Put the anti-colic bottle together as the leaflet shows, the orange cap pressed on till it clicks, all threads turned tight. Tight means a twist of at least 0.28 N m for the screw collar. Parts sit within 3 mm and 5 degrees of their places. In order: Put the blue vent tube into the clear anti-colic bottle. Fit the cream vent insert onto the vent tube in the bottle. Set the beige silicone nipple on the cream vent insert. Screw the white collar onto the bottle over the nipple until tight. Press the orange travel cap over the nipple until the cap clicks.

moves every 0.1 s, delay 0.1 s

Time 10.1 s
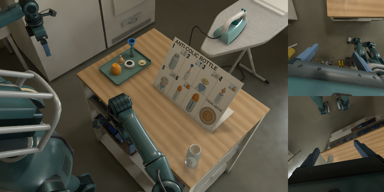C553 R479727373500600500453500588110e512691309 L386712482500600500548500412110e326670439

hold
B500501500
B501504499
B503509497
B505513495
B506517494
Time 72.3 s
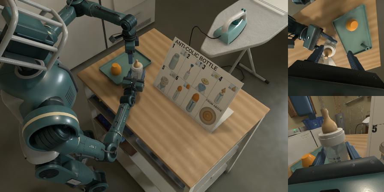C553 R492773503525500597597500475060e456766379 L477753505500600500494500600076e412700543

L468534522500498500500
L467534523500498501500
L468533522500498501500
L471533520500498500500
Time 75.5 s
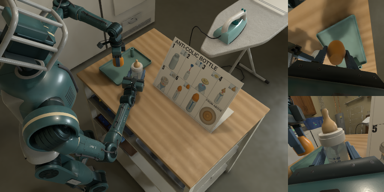C553 R492773503525500597597500475060e456767379 L465766514500600500496500600054e398704547

L528455481500507500500
L527456481500506500500
L527456482500506500500
L527456482500507500500
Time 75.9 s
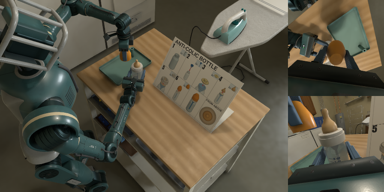C553 R492773503525500597597500475060e456766379 L475749507500600500505500600054e408699545

L526457482499507500500e531480485
L525461482500506500500
L522469485500505500500
L515489490500504500500
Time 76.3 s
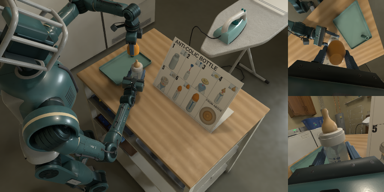C553 R492773503525500597597500475060e456767379 L486731498500600500515500599054e424691537

L508510495
L503525498
L501531500
L499534500
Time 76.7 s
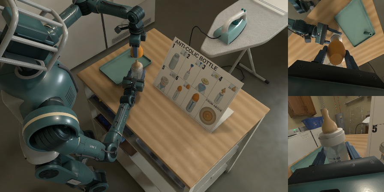C553 R492773503525500597597500475060e456767379 L489736497499600500517500599054e426693536

L499534500
L500531500e499511501
L500527500e498509501
L500518501e500506500
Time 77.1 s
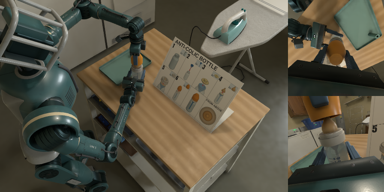C553 R492773503525500597597500475060e456766379 L489751497500600500517500599056e425699537

L500510500e500503500
L500504500
hold
hold
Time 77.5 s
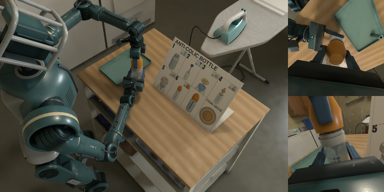C553 R492773503525500597597500475060e456766379 L489754497500600500517500599059e425700537

hold
L500503501
L500506501
L500508501
L500508500
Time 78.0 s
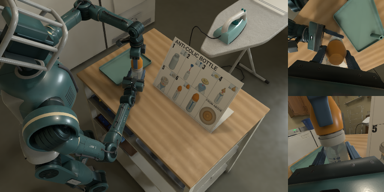C553 R492773503525500597597500475060e456766379 L488756497500600500517500599060e425701537

L500508500
L500509500
hold
hold
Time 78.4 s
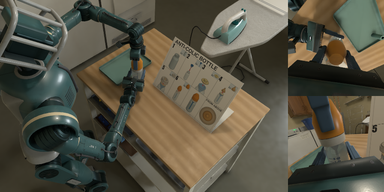C553 R492773503525501597597500475060e456766379 L489757497500600500517500599060e425702537

L499502500
L499497500
L499496500
L500496500
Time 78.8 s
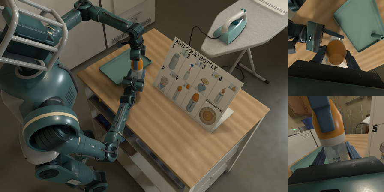C553 R492773503525501597597500475060e456766379 L489757497500600500516500599060e425702537

hold
hold
L500500500
L500502500
